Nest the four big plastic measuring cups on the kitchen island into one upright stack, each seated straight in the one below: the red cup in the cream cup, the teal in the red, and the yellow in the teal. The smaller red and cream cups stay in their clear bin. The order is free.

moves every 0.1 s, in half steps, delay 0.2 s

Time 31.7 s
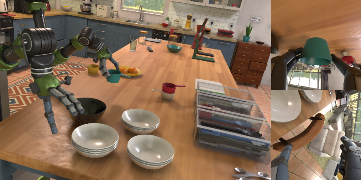C521 R459587404559568455553426458126t500425646i512574647m488574647e372566472 L486599559552577463558500581070t500544646i512459647m488456647e384602604

L646492536500490500500
L646494536500490500500
L646494536501490498500
L645494538499490498500
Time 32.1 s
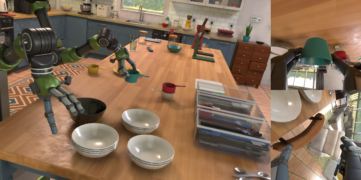C521 R459587404559568455553426458126t500425646i512574647m488574647e372566472 L513598565554577467552500585070t500544646i512459647m488456647e405593599

L645494538499490496500
L643494539496490493500
L637496538495492488500
L627496537492494483500
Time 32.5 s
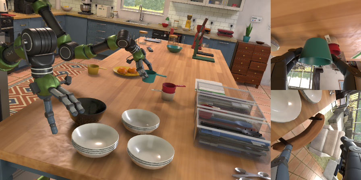C521 R460587404559568455553426458126t500425646i512574647m488574647e372566472 L534597571556577469548500588070t500544646i512459647m488456647e417585599

L606496531491496481500
L582496527491496481500
L548502515494498486500
L523506506
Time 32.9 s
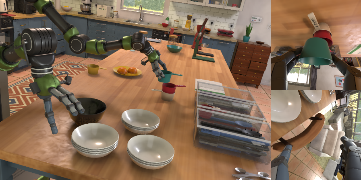C521 R460587404559568455553426458126t500425646i512574647m488574647e372566472 L556597577562572469545500589070t500544646i512459647m488456647e430572600

L504510499
L499508498
L496506499
hold
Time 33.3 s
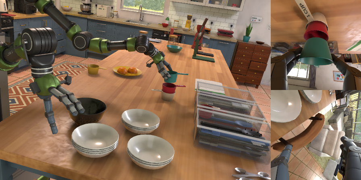C521 R460587404559568455553426458126t500425646i512574647m488574647e372566472 L563598579567567468544500590070t500544646i512459647m488456647e433569601

L498502501
hold
hold
hold
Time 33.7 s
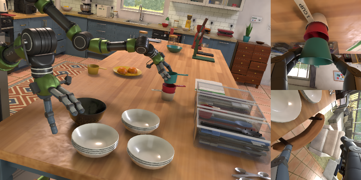C521 R460587404559568455553426458126t500425646i512574647m488574647e372566472 L563599579567567468544500590070t500544646i512459647m488456647e433569601

hold
hold
L496496499
L494496498
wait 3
L498502499
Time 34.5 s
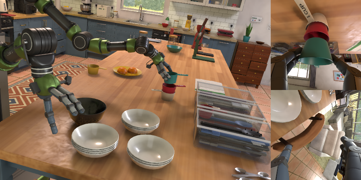C521 R460587404559568455553426458126t500425646i512574647m488574647e372566472 L562598578567567468544500590070t500544646i512459647m488456647e433569601

L499508498499500498500
L499514498
L496518499
L494516500
L493514502502500501500
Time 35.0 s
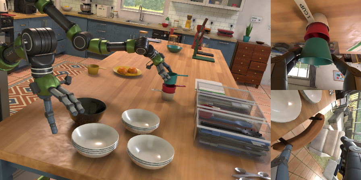C521 R460587404559568455553426458126t500425646i512574647m488574647e372566472 L563600578567567467544500590070t500544646i512459647m488456647e433570601

L496510501504500507500
L500506500506500514500
L502504499509500519500
L505504497511500520500
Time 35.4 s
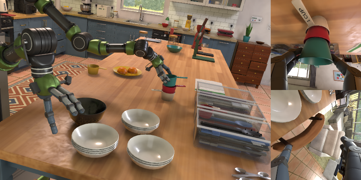C521 R460587404559568455553426458126t500425646i512574647m488574647e372566472 L562603578566568468544499590070t500544646i512459647m488456647e434569600

L502506499508500515500
L500508500
L498510501501500504500
L496510501
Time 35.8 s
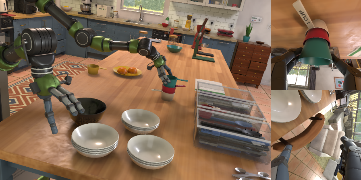C521 R460587404559568455553426458126t500425646i512574647m488574647e372566472 L563604577559576472544499590070t500544646i512459647m488456647e438562599

L496508501
L496508501t500497500m500504500
L498506501t500499500i500501500m500501500
Lt500501500i500499500m500499500
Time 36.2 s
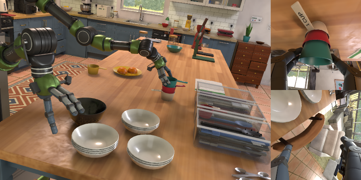C521 R460587404559568455553426458126t500425646i512574647m488574647e372566472 L563606577558576472544500590070t500544646i512459647m488456647e438561599

L495504503t500502500i500497500m500498500
Lt500503500i500496500m500496500
Lt500504500i500495500m500495500
Lt500509500i500489500m500491500
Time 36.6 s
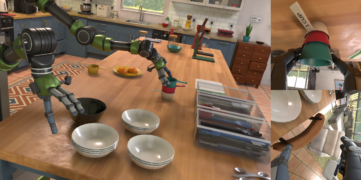C521 R459587404559568455553426458126t500425646i512574647m488574647e372566472 L563608577558576472544500590073t500546646i512457647m488455647e439561599

Lm500493500
hold
hold
L491484504t500505500i500495500m500495500
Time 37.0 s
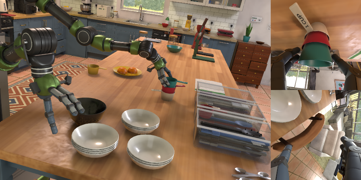C521 R460587404559568455553426458126t500425646i512574647m488574647e372566472 L563608577558576472544500590090t500554646i512447647m488447647e438561599

L481468507t500506500i500494500m500494500
L469446516
L453432527498500499500
L433424542
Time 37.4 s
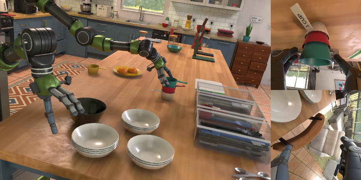C521 R460587404559568455553426458126t500425646i512574647m488574647e372566472 L563606578558576472544500590099t500559646i512443647m488442647e438562599

L412428555495502503500
L396440567
L387454577495504505500
L384470582495504505500
